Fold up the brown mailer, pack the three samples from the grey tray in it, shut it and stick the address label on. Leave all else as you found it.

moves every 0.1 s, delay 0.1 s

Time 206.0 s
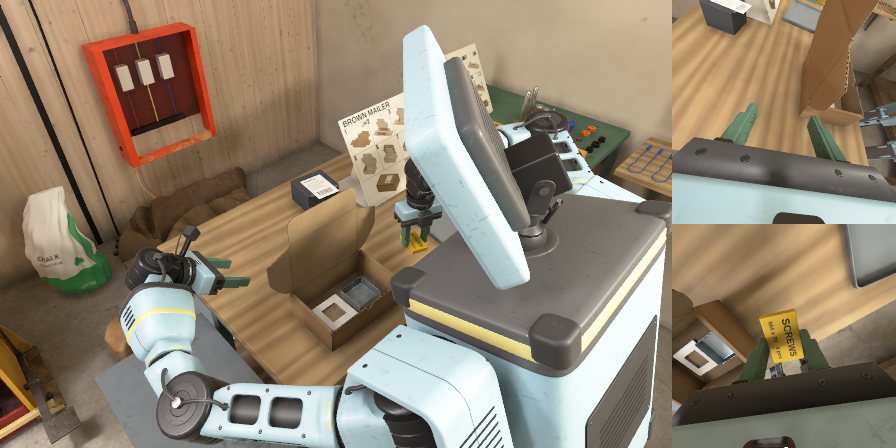C539 R545699470501600500592500539043e617632494 L440687434561557555568497427070e446663339

R451501463500490501500e440499492
R451502464500490501500e441499487
R451502465500490501500e442501482
R451503465500491500500e444504478
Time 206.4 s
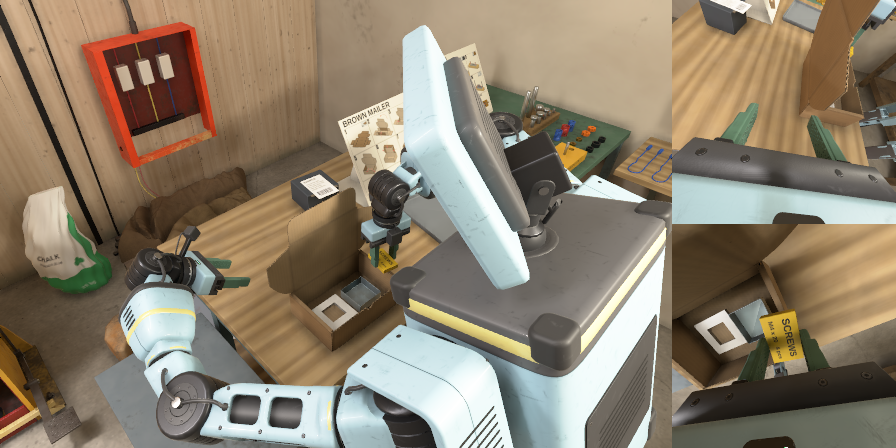C539 R524699454501600500585500553043e590632491 L439686434561557555568497427070e446663339

R450503465500491501500e447504474
R450503465500490501500
R459502471500491501500
R479501485
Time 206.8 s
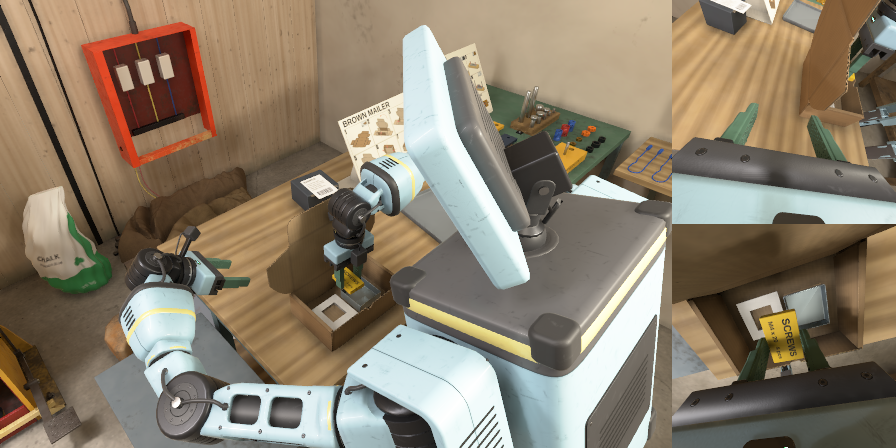C539 R502701438501600500576500565043e566634479 L439686434561557555568497427070e446663339

R494500497
hold
hold
hold
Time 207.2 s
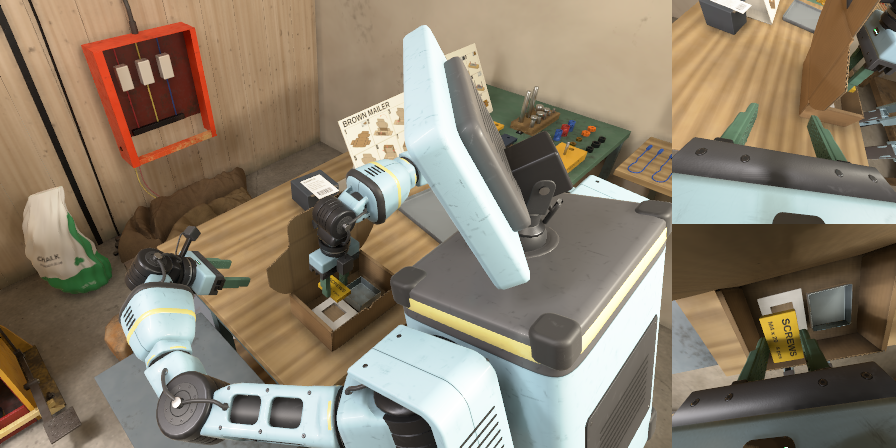C539 R497701434500600500573500568043e561634475 L440686434561557555568497427070e446663339

R500514500
R500529500
R500534501
R500530501500500500500
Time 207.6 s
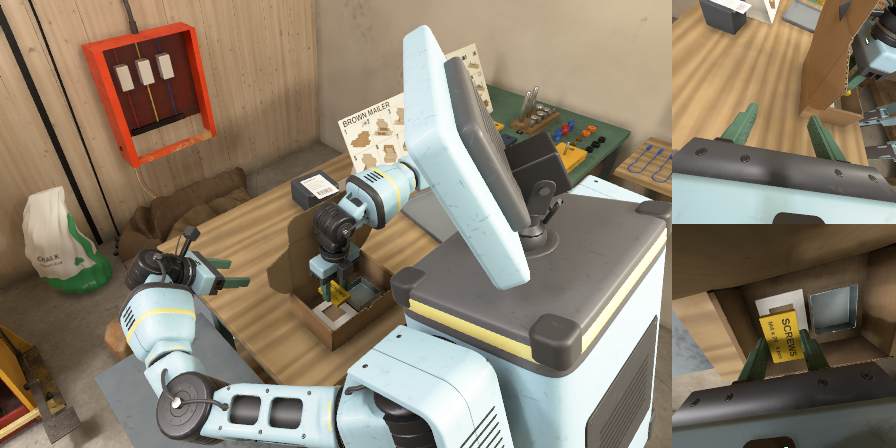C539 R497707434500600500573500568043e560638475 L439686434561557555568497427070e446663339

R501525500
R500519500
R500515500
R500514500
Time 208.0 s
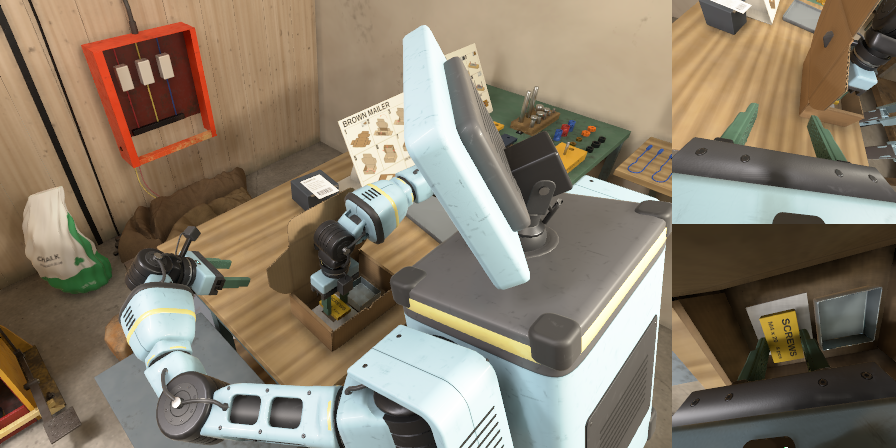C539 R497718434500600500573500568043e560644474 L439686434561557555568497427070e446663339

R500509500
hold
hold
R500501500500500500522
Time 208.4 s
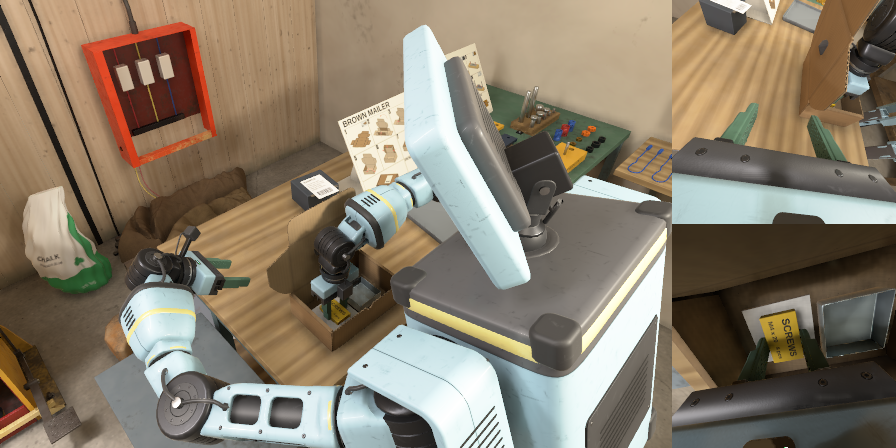C539 R497722434500600500573500568043e560646473 L439686434561557555568497427070e446663339

hold
hold
hold
R500496500
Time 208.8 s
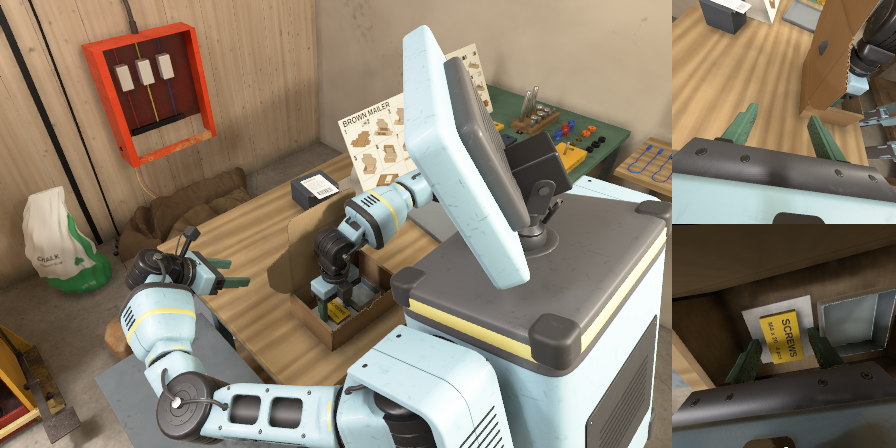C539 R497722434500600500573500568065e560647473 L439686434561557555568497427070e446663339

R500479500
R501460501
R503455502
R507461504499503500500
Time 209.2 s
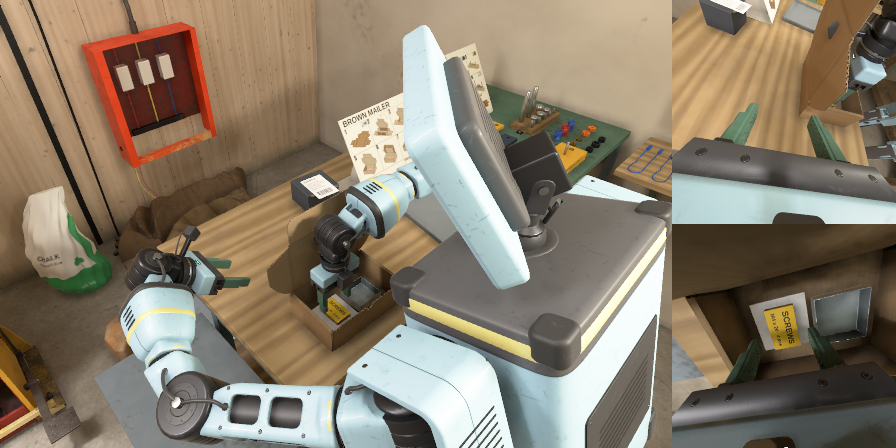C539 R497710434500600500573500568065e560642475 L439686434561557555568497427070e446663339

R512475508496515500500e516486513
R517487511492527500500e524494517
R521495514490532500500
R523499516491532500500
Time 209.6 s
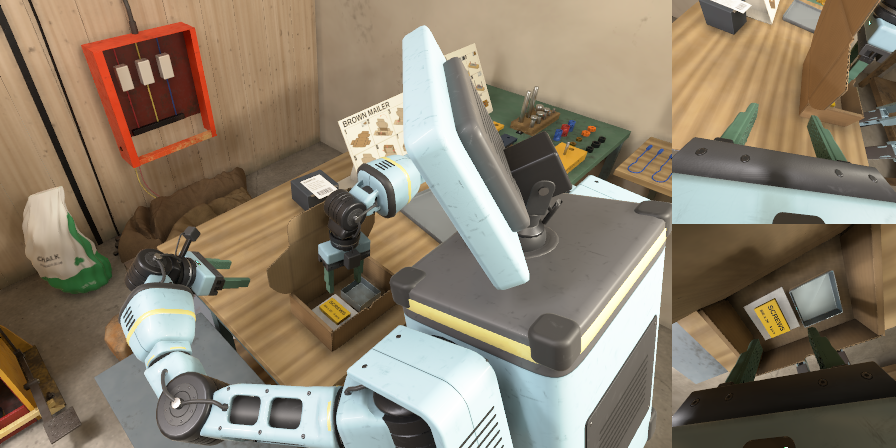C539 R503701438498600492589505545065e568635480 L439686434561557555568497427070e446663339

R524502517491532500500
R523500517491532500500
R523500517490532500500
R524501517490532500500
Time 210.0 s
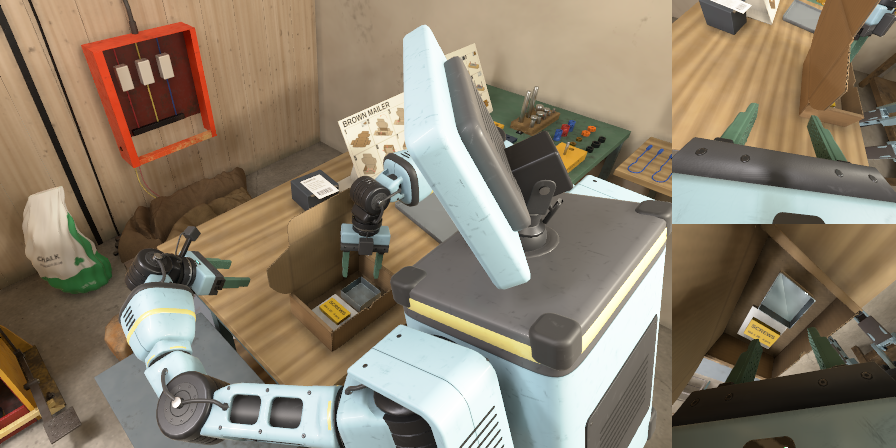C539 R513701445491598481600508496065e584638489 L439686434561557555568497427070e446663339

R524501518491533500500e544502511
R523500518491533500500
R522501518491532500500
R520502517492530501500
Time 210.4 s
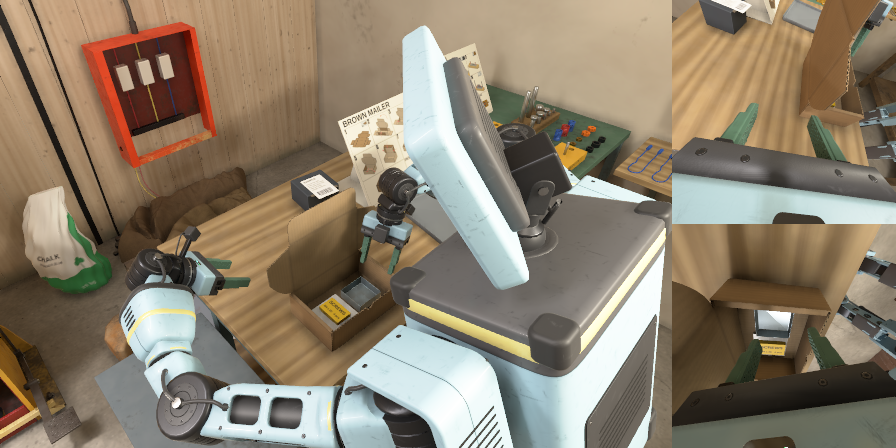C539 R523701453480595475585504447065e604640494 L439686434561557555568497427070e446663339

R515510512494521500500
R508517507497510500500
R503521503
R500520501
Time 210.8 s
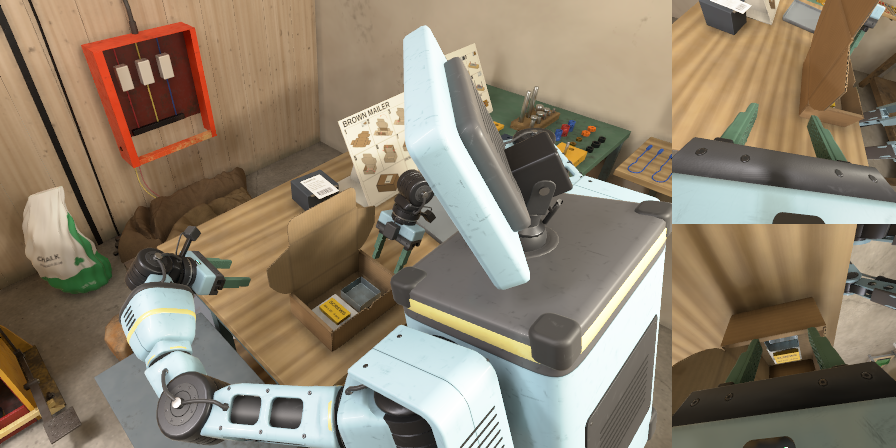C539 R529706458472592474568500427065e617643494 L440686434561557555568497427070e446663339

R500512500500500500500
hold
R501512500
hold
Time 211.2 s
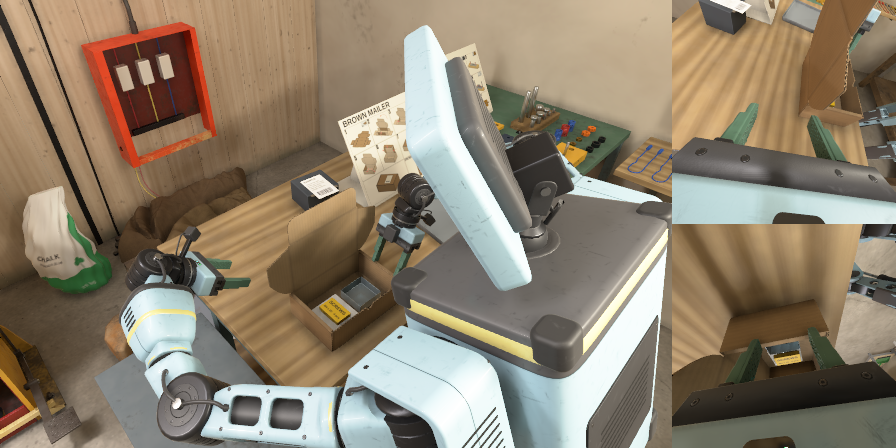C539 R529708458471592473568500427065e617645494 L440686434561557555568497427070e446663339

L501500503
L512502511
L524504519
L529504514
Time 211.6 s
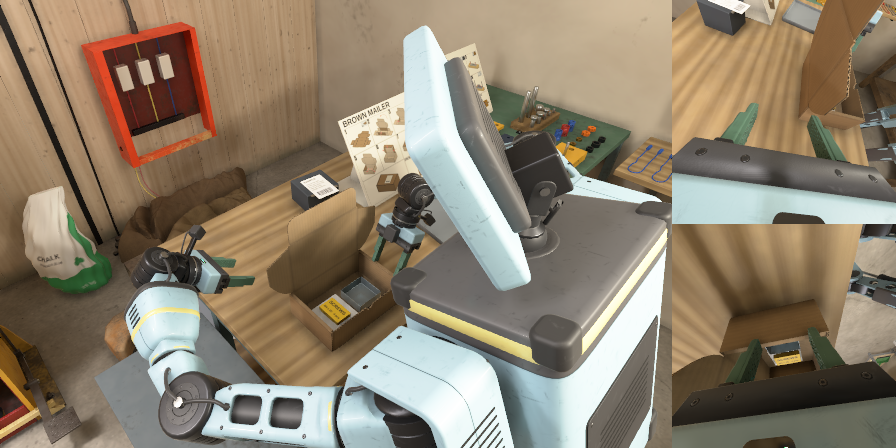C539 R529708458471592473568500427065e618645494 L443687437561557555568497427070e446663339

L527502502
L524500490
L524499484
L527498488
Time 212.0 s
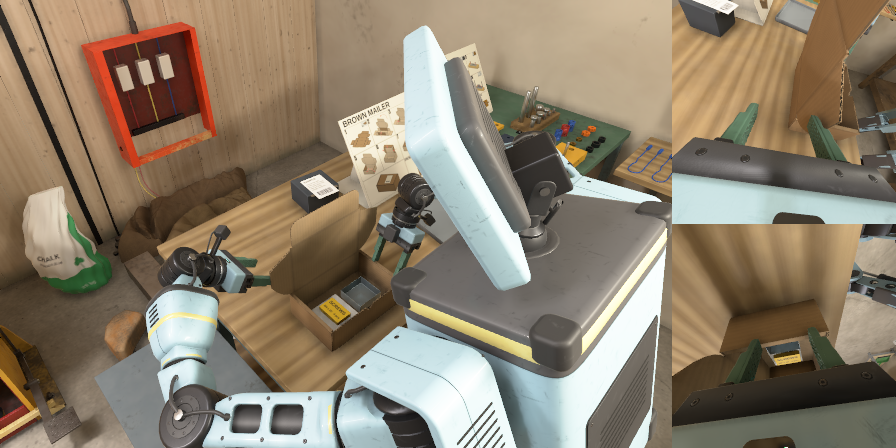C539 R529708458471592473568500427065e618645494 L455688436561557555568497427070e447667336

L530498496
L530499507
L528500516
L525500522
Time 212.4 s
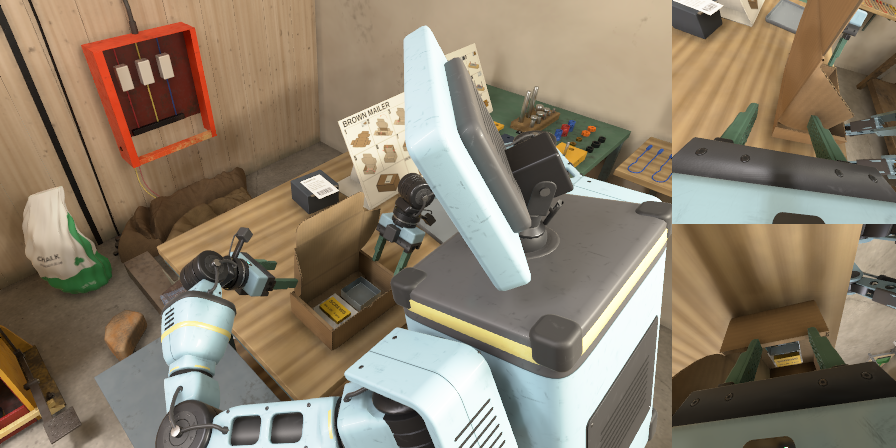C539 R529708458471592473568500427065e618645494 L468688435561557555568497427070e447668330

L520500522
L511500515
hold
L499501502
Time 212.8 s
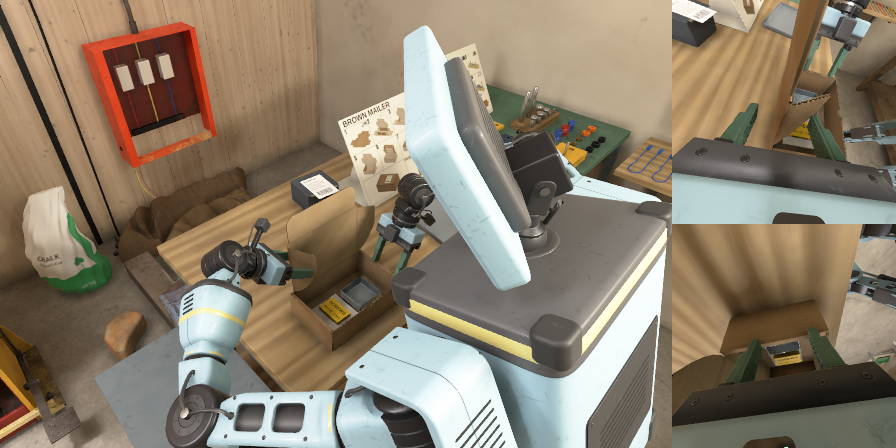C539 R529708458471592473568500427065e618645494 L475687442561557554568497427070e448670337

L499500502
hold
L499500502500500500460
L499500501500500500460
L499501501500500500460
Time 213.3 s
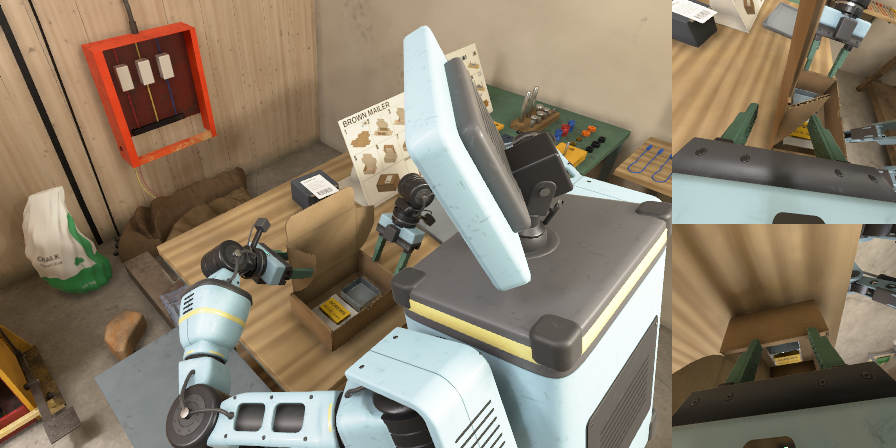C539 R529708458471592473568500427065e618645494 L475687442561557555568497427063e448670337

L499501501500500500460
L499501502500500500465
hold
L500501501
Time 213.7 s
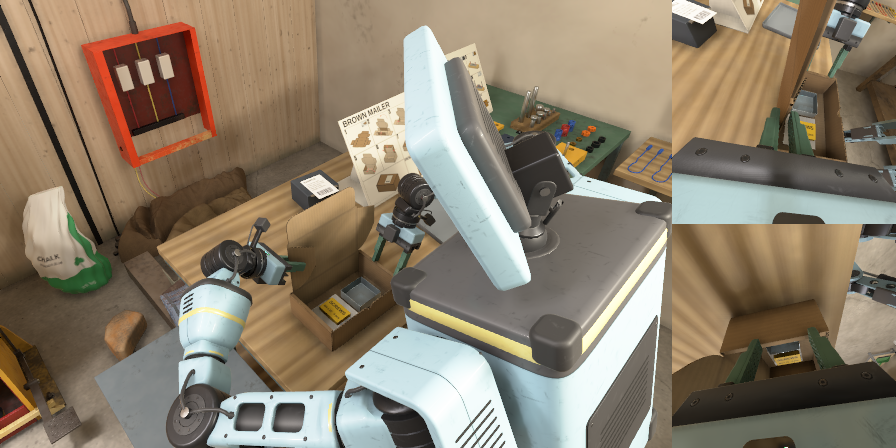C539 R529708458471592473568500427065e618645494 L474687442561557555568497427007e448669337

hold
hold
hold
R501488505501500499505e502490501
R501465510500500500500e507481501
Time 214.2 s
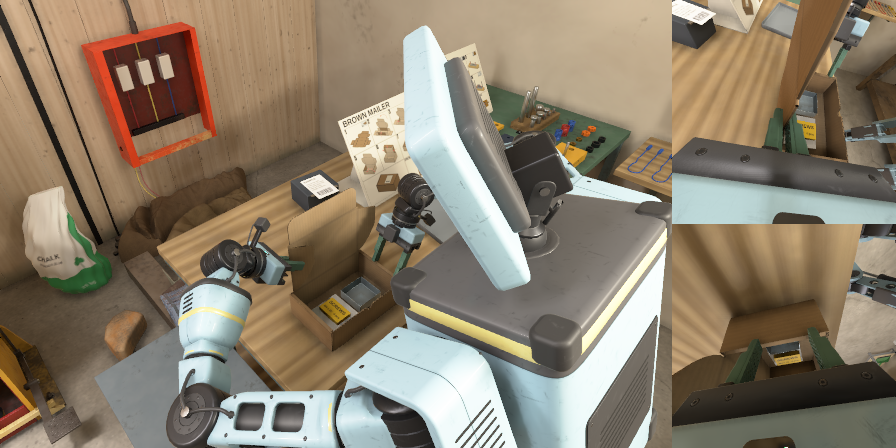C539 R529708458471592473568500427065e618645494 L474687442562557554567498426006e448670337

R497448514499500502500e507478500
R494448516e502480500
R488451519498499501500e494481500
R483454521
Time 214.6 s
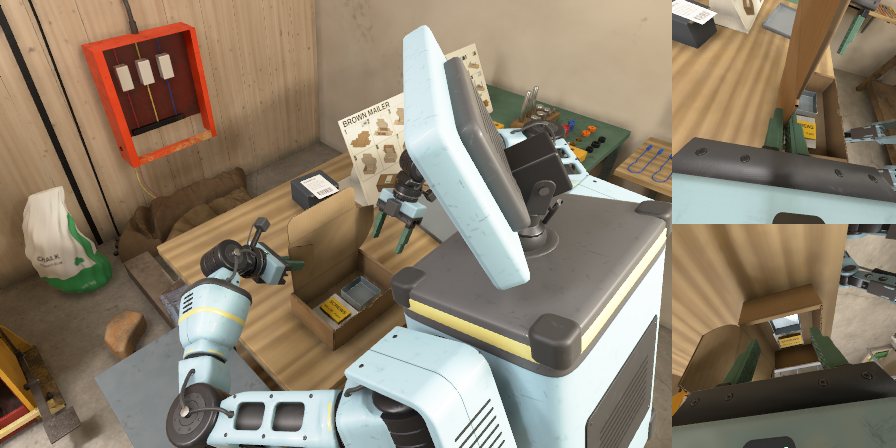C539 R528689463470591472568500426070e620636494 L474687443562557554568497426006e448669337

R480454523498500500500
R479456524497500500500
R476463526
R472470529499500500500
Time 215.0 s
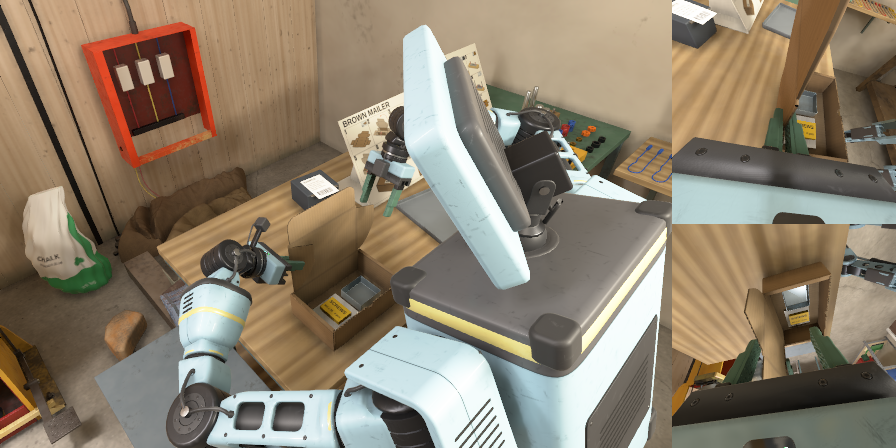C539 R519668474470590468568497427070e612629494 L474687443562557554568497426006e449669337

R467479531
R463488529
R461495511
R460499491e461493488
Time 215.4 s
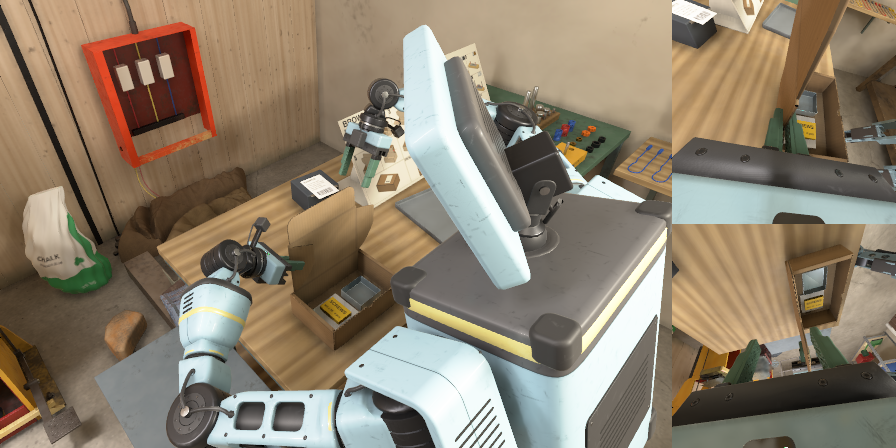C539 R505658486470590467568496427070e596625492 L474687443562557554568497426006e449669337

R460501475
R460501465501501500500
R460501461501501499500
R462501461
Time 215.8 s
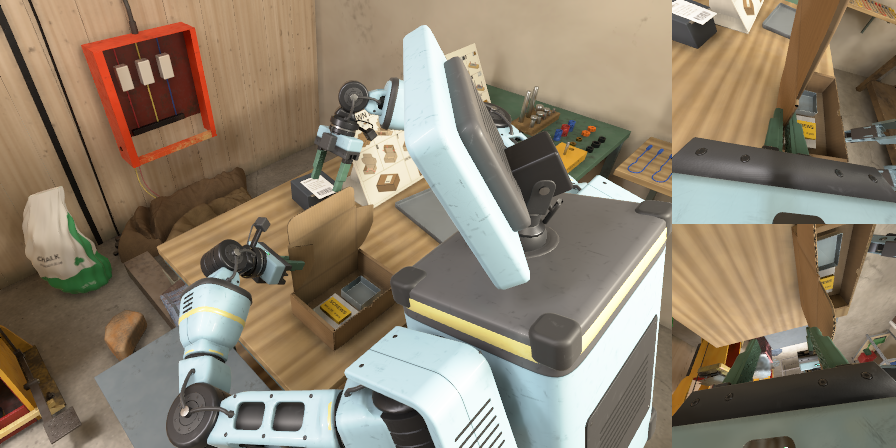C539 R488658477470590468568496427070e579623486 L474687443562557554568497426006e449669337

R473502462
R486501464
R502501466
R514504468
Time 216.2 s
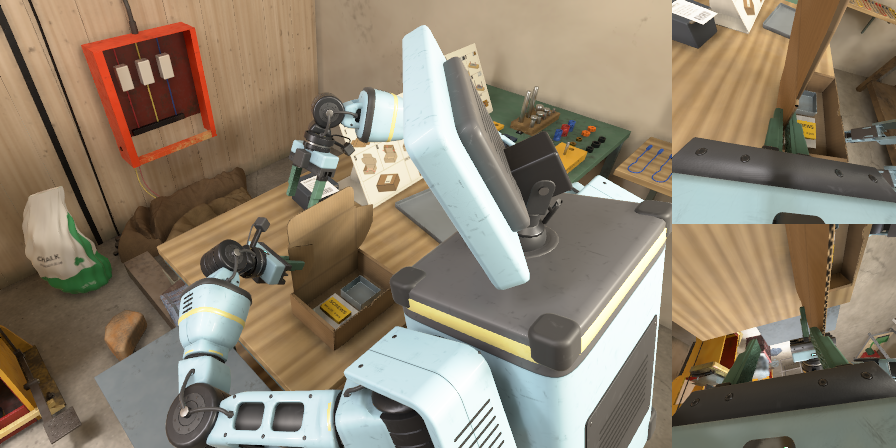C539 R476658460471590469568496426069e568622479 L474687443562557555568497426006e448669337

R519512472e516500510
R518521476
R513531483
R507537490
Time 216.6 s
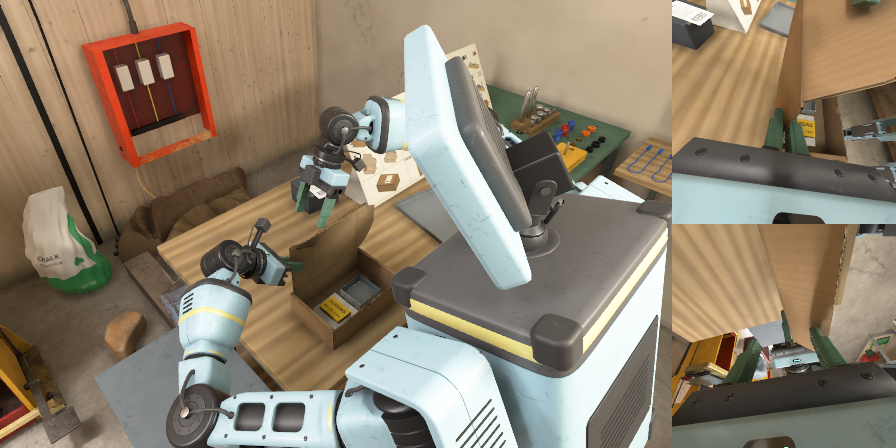C539 R483662449470590470568498426069e574622483 L475687442562557554566499425006e448669337

R500540498
R496538504
R496525504500500499500
hold
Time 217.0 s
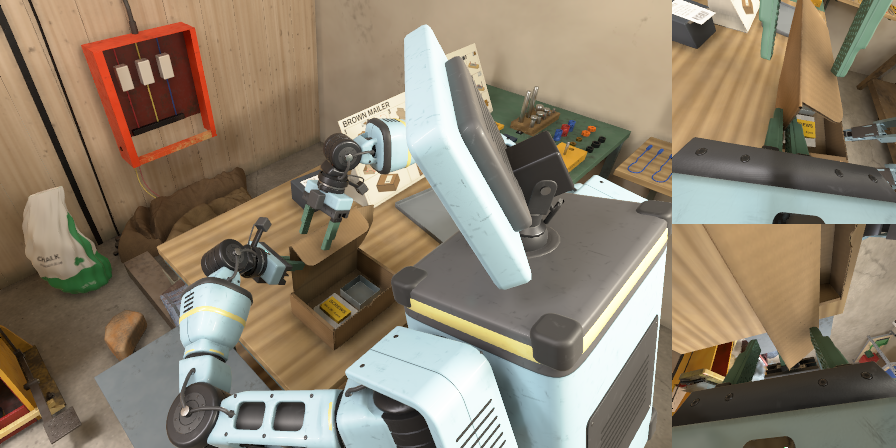C539 R484677448470590468568496427069e575630484 L475687442561557554567498426006e448669337

R500503501
hold
R500502502500500500460
R500503502500500500460
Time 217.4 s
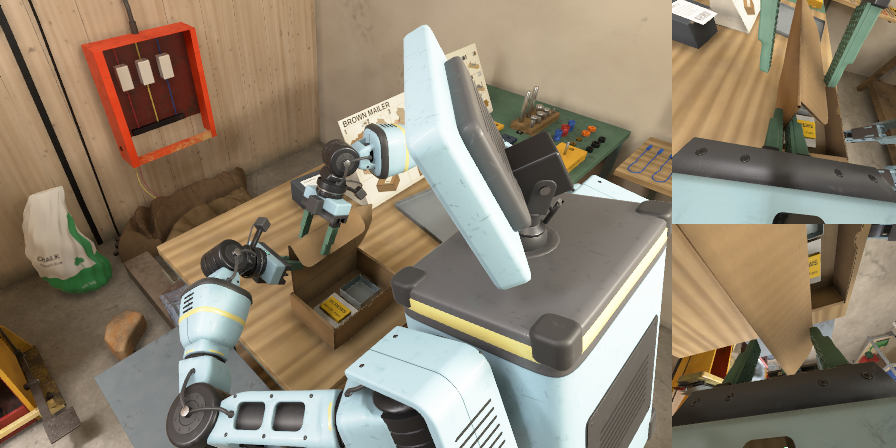C539 R484679448471590468568496427070e574631484 L474687443561557555568498427006e448669337

R500503501501500501460
R500502501501500501463
R500502502
hold
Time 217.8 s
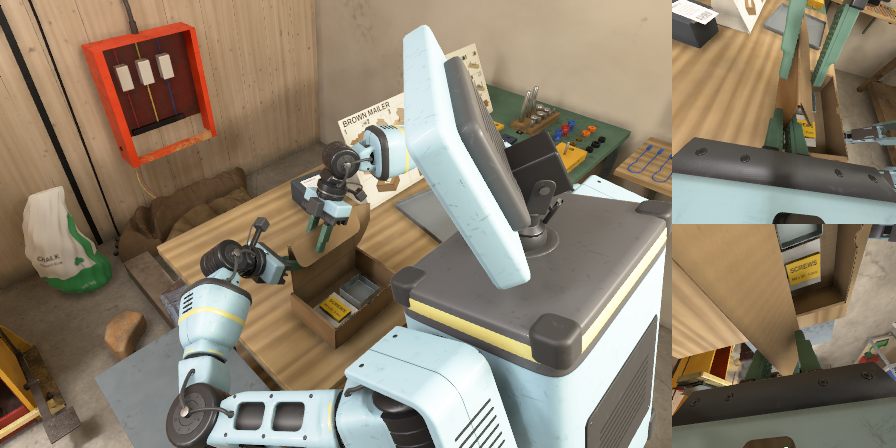C539 R484680448471590469568496427024e574631484 L474687443561557555568497427006e448669337

hold
R501500500500500500540
R502498500500500500540
R505493503501501500540
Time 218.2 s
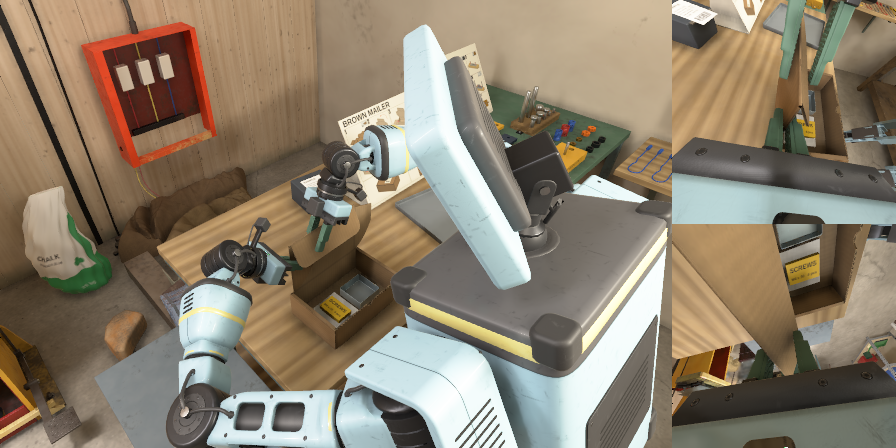C539 R484680447471590468568496427033e574631484 L474687443561557555568498427005e449669337

R509486507501501500529
R516475513
R522467518500500501500
R527469524499499502500
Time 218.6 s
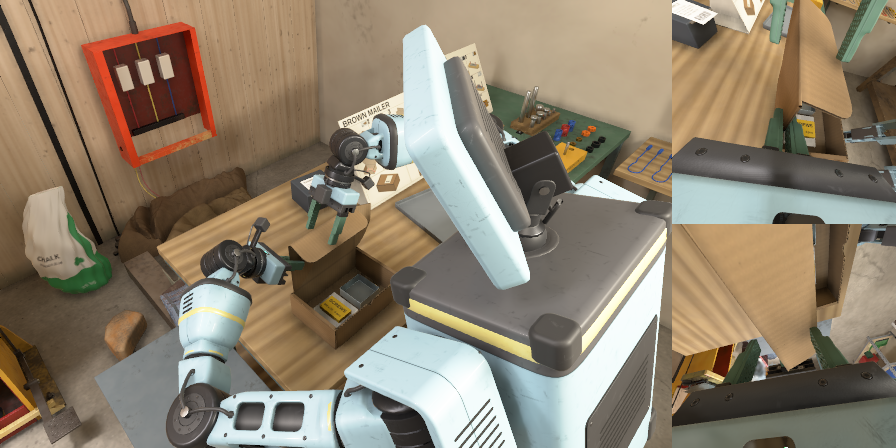C539 R489672451471590469568496426070e579628486 L474687443561557555568497427005e449669337

R529479528497499503500e535495512
R529490533495500505500
R530498536493501507500
R532502538493501507500
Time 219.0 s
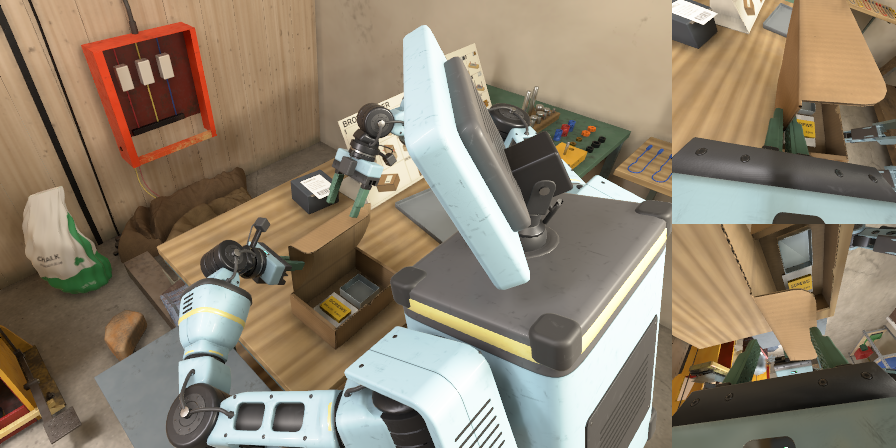C539 R502664464465587464568497427070e594626491 L474687443561557555568497427005e448669337

R532502538493500507500
R531502537493500507500
R531502537493500507500
R532501538494500507500e533509499
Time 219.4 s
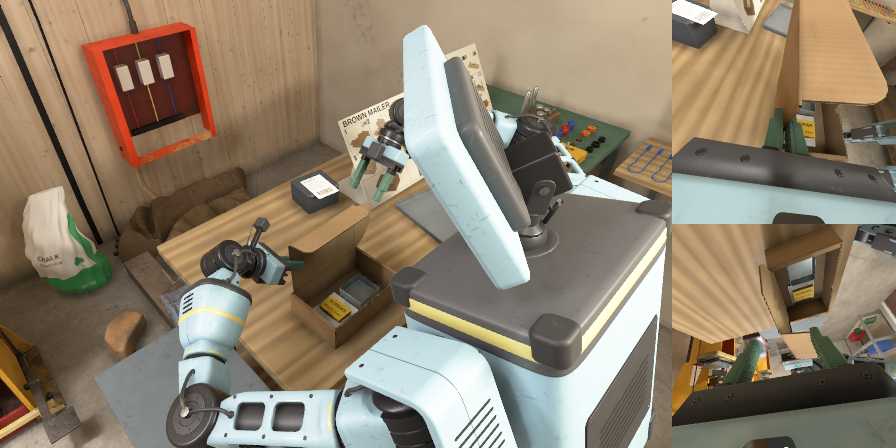C539 R516664481456578455568496427070e613634495 L474687443562557555568497427005e448669337

R530501535494500507500e528506498
R518501521
R505501507499500501500
R499500500
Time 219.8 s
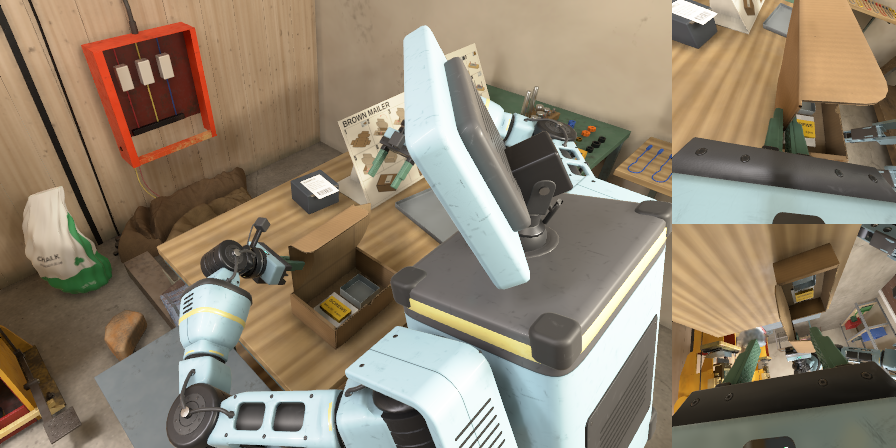C539 R526665493450570450568497427070e625637494 L474687443561557555568497427005e448670337

hold
hold
hold
R490517510497499503500
R479535520495497506500
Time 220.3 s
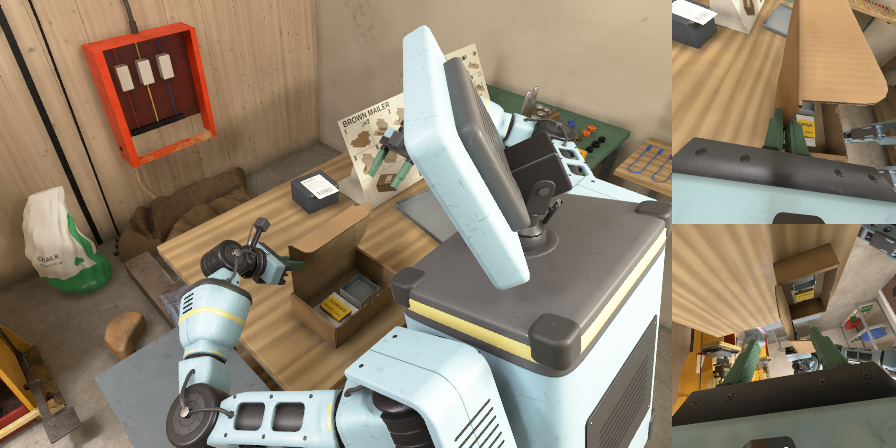C539 R526665493450571450568497427070e625637494 L474687443562557555568497427005e448670337

R475543524494497507500
R475539522494497507500
R476534511495498505500
R476526498497499504500
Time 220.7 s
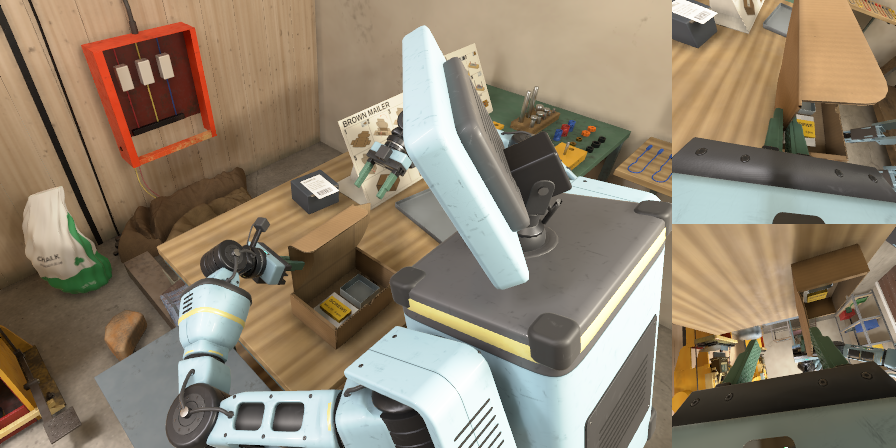C539 R516681502446561442572497430070e612647494 L474687443562557555568497427005e448670337

R478516484
R484509474
R501503472
R516500473500500500500
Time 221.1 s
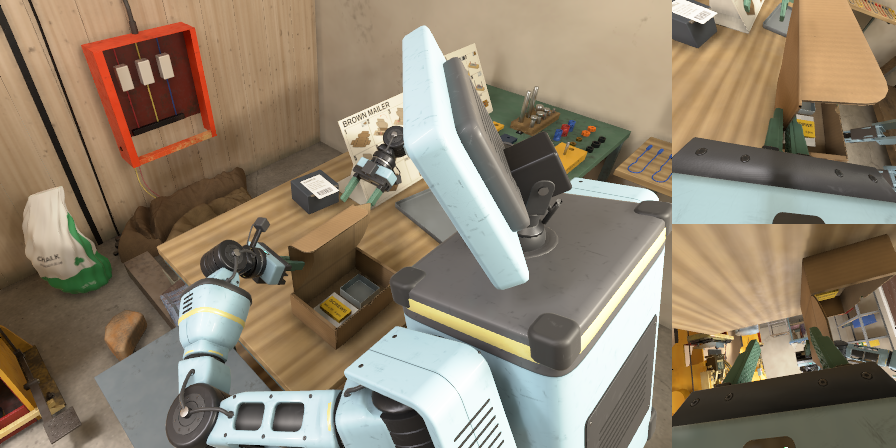C539 R507689496445557439573498431070e605653493 L474687443562557555568497427005e448670337

R518499472e530496501
R510499468
R496499466 L499501501499498500500
R485500467
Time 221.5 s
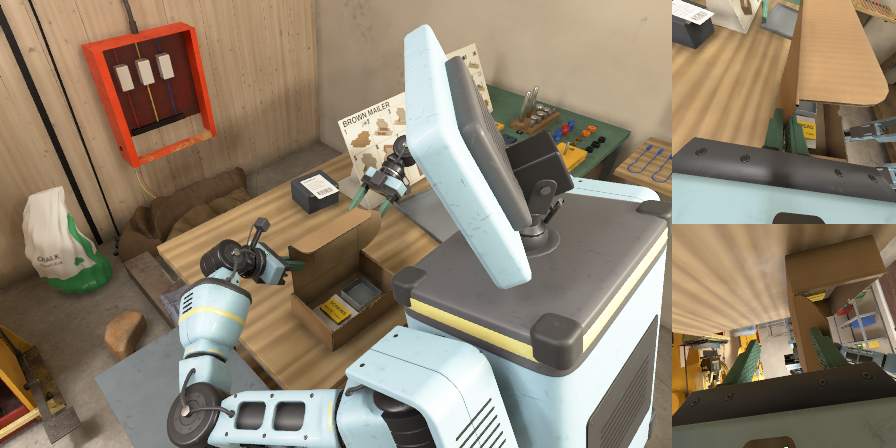C539 R513688484444557440573498431069e617652493 L475687442563557554567497425006e449669337

R477500472
R476500479
R484500488
R493501496
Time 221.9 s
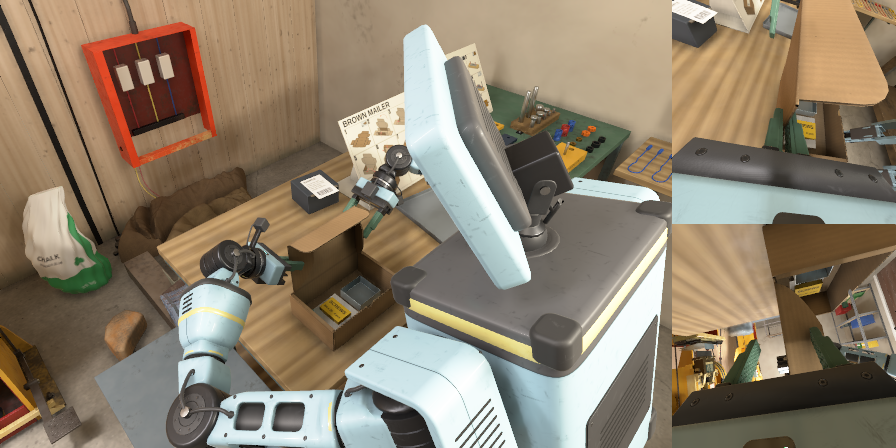C539 R505688471445557439573498432070e612653493 L474687442562557555568497427006e449669337

hold
hold
R500500501500500500460
R500500501500500500460
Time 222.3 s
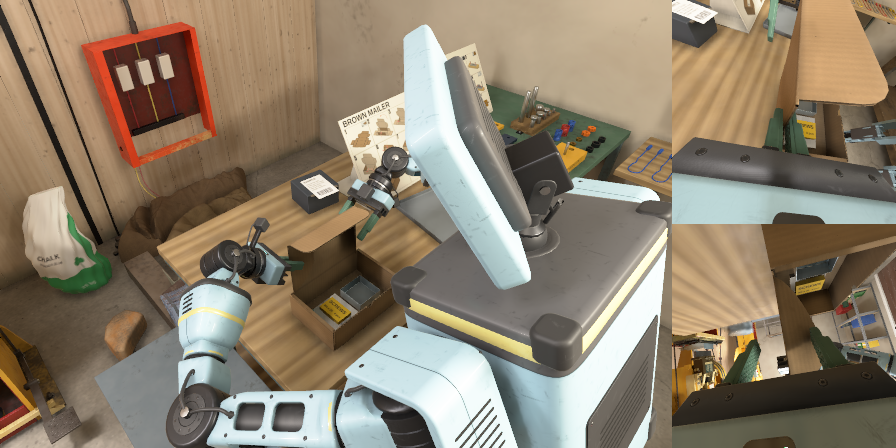C539 R504688470445557439573498432070e610653493 L474687442562557555568497427006e448669337

R499500501500500500460
R499500500500500500460
R499500500500501500464
R500500500
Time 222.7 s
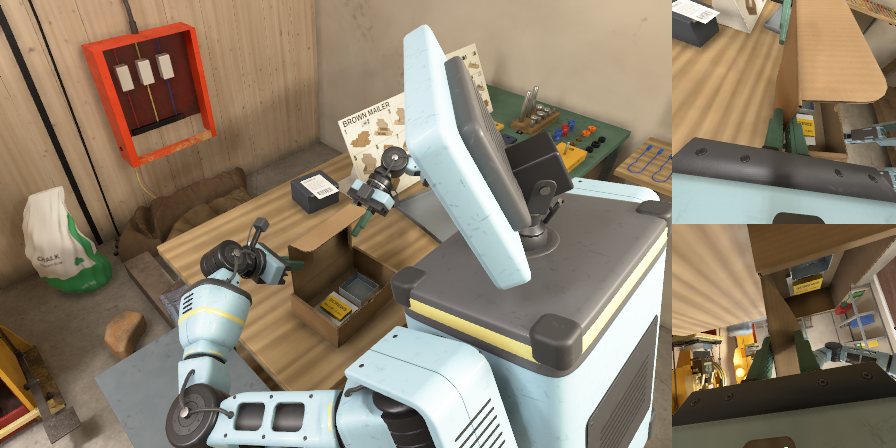C539 R504688470445557439573497432022e610653493 L474687443561557555569497427006e448669337

hold
hold
hold
hold
L500501500500498500540
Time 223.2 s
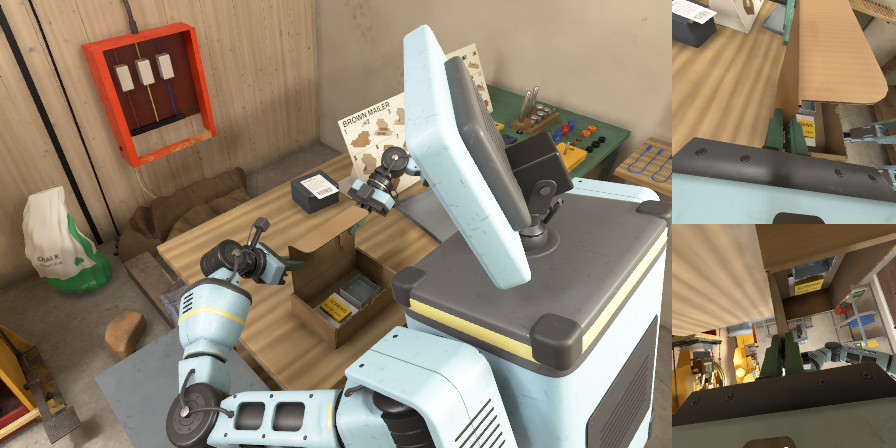C539 R504688470445557439573497432005e610653493 L474687442562557554568497426005e449669337

L499501498500496501540
R500500500 L498500496501495501540
L495499493501496501540
L488500484500498500532
